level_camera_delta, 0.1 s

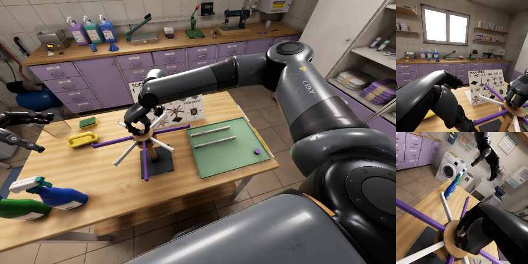R -229 444 357, 1 100 0, -98 1 -19, 16, tips 16 31 123, 25 63 124, 6 65 124, -14 43 56. L -480 338 269, 63 72 30, 27 16 -95, 96, tips 17 13 122, 29 -106 123, 6 -107 125, -18 -107 121. Base. Head -20 52. Camera 716, 0 78 62, 100 0 0

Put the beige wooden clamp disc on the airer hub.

R500500500500500500485t502512497i500494498m500494498r500500500 L500500500 B500500500
